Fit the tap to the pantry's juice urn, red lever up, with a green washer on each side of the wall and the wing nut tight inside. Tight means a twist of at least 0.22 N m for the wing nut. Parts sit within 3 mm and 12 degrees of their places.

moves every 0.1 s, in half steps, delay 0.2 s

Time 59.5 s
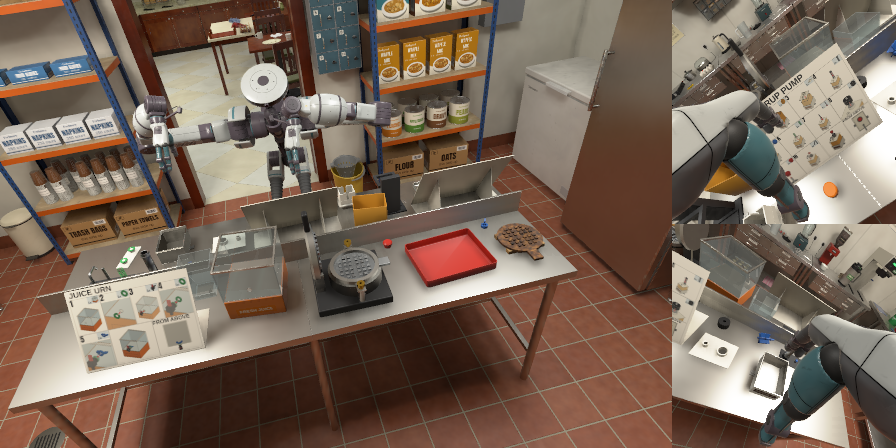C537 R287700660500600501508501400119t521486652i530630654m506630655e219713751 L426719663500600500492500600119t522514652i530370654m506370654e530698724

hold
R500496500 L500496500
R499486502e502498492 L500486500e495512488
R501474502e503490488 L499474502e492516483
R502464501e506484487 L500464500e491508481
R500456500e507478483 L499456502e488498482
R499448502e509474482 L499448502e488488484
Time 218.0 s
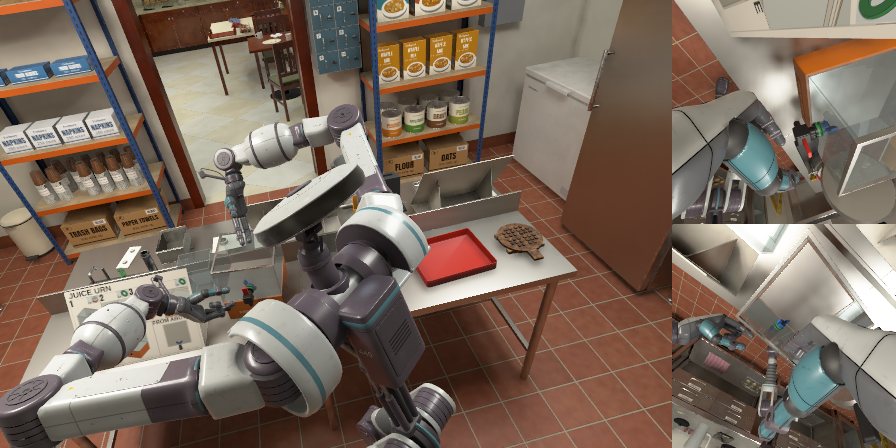C537 R394700521528517405496599517118t522489653i530628654m506627654e493638565 L380742482592501538499400504026t521474653i522410655m509446592e331676352

hold
hold
hold
hold
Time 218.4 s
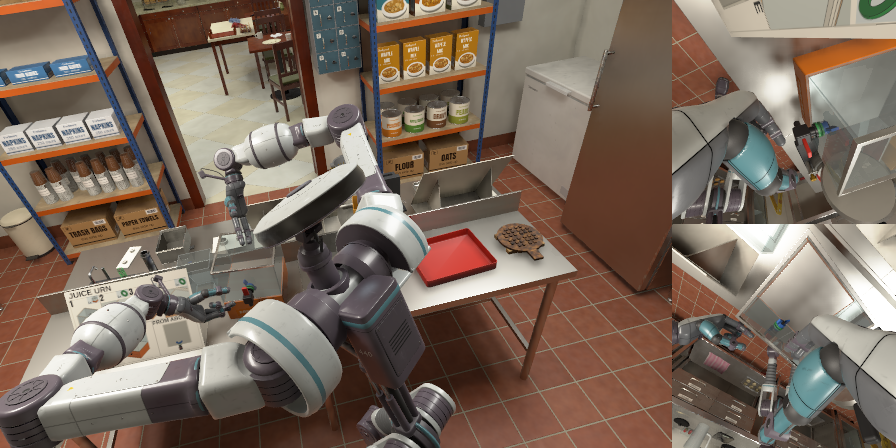C537 R394700521528517405496599517119t522486652i530628654m506630654e493638565 L380742482592501538499400504026t521474653i522410655m509446592e331676352

hold
hold
hold
hold
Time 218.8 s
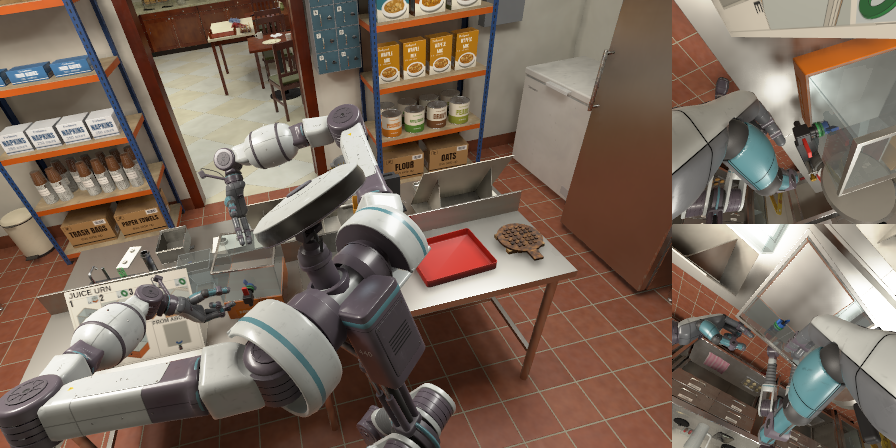C537 R394700521528517405496599517119t522486652i530628654m506630654e493638565 L380742482592501538499400504026t521474653i522410655m509446592e331676352

hold
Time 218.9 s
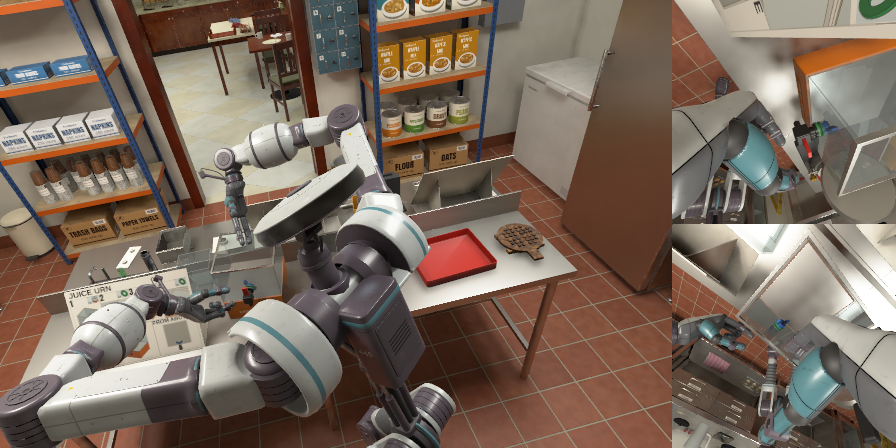C537 R394700521528517405496599517119t522486652i530628654m506630654e493638565 L380742482592501538499400504026t521474653i522410655m509446592e331676352

hold
hold
hold
hold
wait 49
done
